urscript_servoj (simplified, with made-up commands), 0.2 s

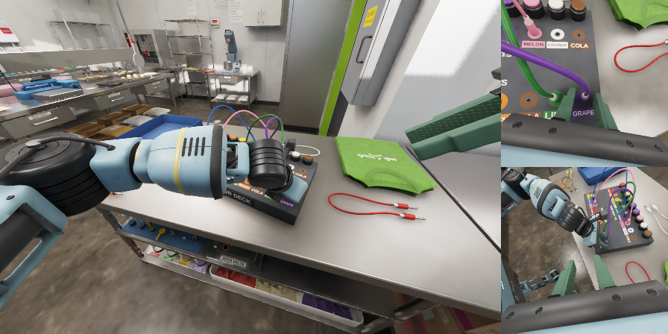R joints 139 70 -62 123 122 -78 3, 394 -210 1191, 34 61 -71, 88 -47 1, 32. L joints 125 9 -95 95 67 -60 50, 547 -113 943, 44 -41 -80, -69 -72 -1, 32. Torso joints 372. Base. Head 0 37. Camera 213 0 1287, 80 0 -60, 0 -100 0
right: servoj([2.4213, 1.2204, -1.0878, 2.1527, 2.1280, -1.3580, 0.0533])
right: rq_move(180)
left: servoj([2.1777, 0.1596, -1.6535, 1.6600, 1.1640, -1.0435, 0.8772])
left: rq_move(180)
set_torso([0.372])
set_base([0.000, 0.000, 0.0000])
set_head([0.0006, 0.6491])

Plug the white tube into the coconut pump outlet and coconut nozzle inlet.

left: servoj([2.1750, 0.1599, -1.6518, 1.6567, 1.1700, -1.0420, 0.8734])
set_base([0.000, 0.000, 0.0001])
set_head([-0.0024, 0.6493])
